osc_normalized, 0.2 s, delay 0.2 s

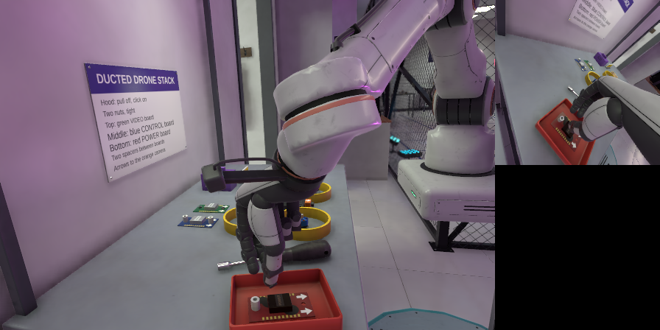R 489 492 940, 1 -3 -100, 58 -81 3, 17, tips 21 48 177, 34 85 178, 9 86 178, -14 57 94, -31 56 84. Base. Camera 383 887 1215, 28 -93 -25, -96 -27 -8

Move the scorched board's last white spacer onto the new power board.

[0.024, 0.019, -0.044, 0.000, 0.000, 0.000, 0.75, 0.000, 0.000, 0.000, 0.000, 0.000, 0.000, 0.000, 0.000, 0.000, 0.000, 0.000, 0.000, 0.000, 0.000, 0.000, 0.000, 0.000, 0.000]
